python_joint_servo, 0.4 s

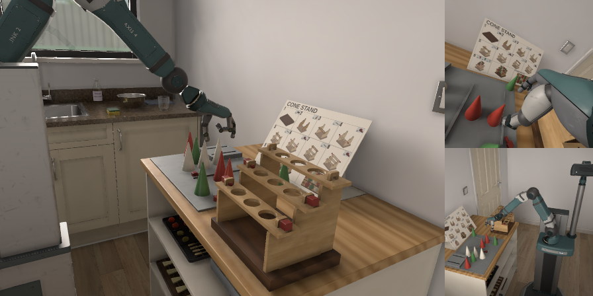R joints 98 25 112 -5 19, 5 -598 199, 17 -22 -96, -39 -91 14, 44, tips 15 6 125, 15 86 126, 6 44 74. Torso joints 722. Base. Camera -846 -125 473, 83 -47 -31, -48 -88 4
arm.servo_j([1.704, 0.445, 1.954, -0.080, 0.332])
arm.gripper.move(0.044)
arm.move_thumb(0.015, 0.006, 0.125)
arm.move_index(0.015, 0.086, 0.126)
arm.move_middle(0.006, 0.044, 0.074)
torso.move(0.722)
base.move(0.000, 0.000, 0.000)

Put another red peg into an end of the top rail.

arm.servo_j([1.825, 0.567, 2.149, -0.454, 0.740])
arm.gripper.move(0.020)
arm.move_thumb(0.015, 0.022, 0.125)
arm.move_index(0.015, 0.067, 0.126)
